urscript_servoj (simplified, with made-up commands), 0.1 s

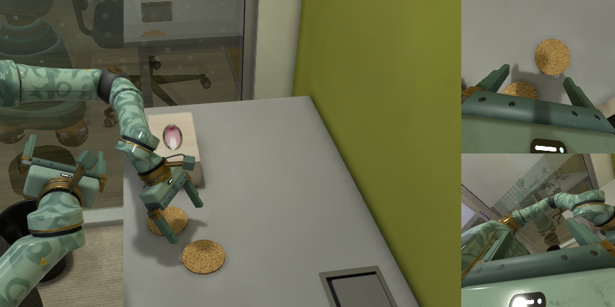R joints 109 43 -87 115 -18 42 -66, 418 29 319, -31 95 -7, 87 26 -41, 110. L joints 86 39 -76 109 -155 93 24, 605 133 62, 47 -13 -87, -28 -96 -1, 110. Torso joints 178. Camera 797 -652 900, -9 77 -63, 99 13 1
right: servoj([1.9067, 0.7499, -1.5267, 2.0155, -0.3184, 0.7373, -1.1467])
right: rq_move(0)
left: servoj([1.5095, 0.6779, -1.3277, 1.8998, -2.7115, 1.6182, 0.4274])
left: rq_move(0)
set_torso([0.178])

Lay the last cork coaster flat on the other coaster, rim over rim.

right: servoj([1.9031, 0.7497, -1.5275, 2.0147, -0.3191, 0.7379, -1.1495])
left: servoj([1.5742, 0.5445, -1.3980, 1.7137, -2.6700, 1.5393, 0.4483])
set_torso([0.179])
